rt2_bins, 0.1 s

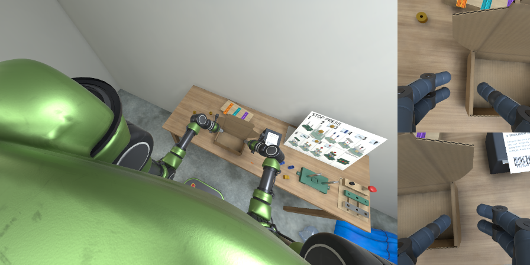R 532 -130 147, 45 3 -89, 1 -100 -3, 34, tips 0 -26 146, 12 25 146, -12 25 146. L 530 133 147, 47 -6 -88, -1 -100 6, 34, tips 0 26 145, 12 -25 147, -12 -25 147. Base. Camera 87 30 981, 38 21 -90, 48 -88 0

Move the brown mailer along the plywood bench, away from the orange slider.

0 124 132 122 126 128 128 187 128 128 128 128 128 128 128 128 128 124 124 122 129 129 128 186 128 128 128 128 128 128 128 128 128 128 128 128
